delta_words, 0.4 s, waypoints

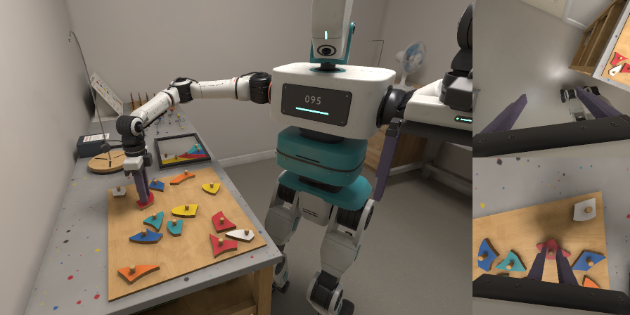R -328 531 751, 0 100 0, -6 0 100, 26. L 296 263 328, 0 100 0, -78 0 63, 128. Base. Camera 573, -1 46 89, 100 2 0

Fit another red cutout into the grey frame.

R down 4 tipaway 0 close 26 L right 0 B500500500
